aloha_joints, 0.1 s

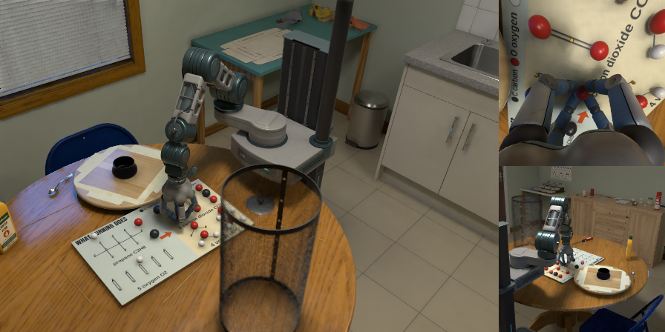R joints 75 -93 43 105 0 31 -41, 469 -34 38, 0 0 -100, 51 86 0, 19, tips 0 -20 155, 20 0 156, 0 19 156, -18 0 156. Torso joints 597. Base. Camera 1195 873 1135, -61 -51 -60, -67 74 5
[1.301, -1.629, 0.754, 1.841, -0.004, 0.545, -0.710, 0.12, 0.000, -0.020, 0.155, 0.020, 0.000, 0.156, 0.000, 0.019, 0.156, -0.018, 0.000, 0.156, 0.597, 0.000, 0.000, 0.000]

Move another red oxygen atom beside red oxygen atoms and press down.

[1.292, -1.619, 0.791, 1.831, -0.003, 0.519, -0.711, 0.03, 0.000, 0.016, 0.129, -0.030, 0.000, 0.108, 0.000, -0.031, 0.108, 0.031, 0.000, 0.108, 0.597, 0.000, 0.000, 0.000]
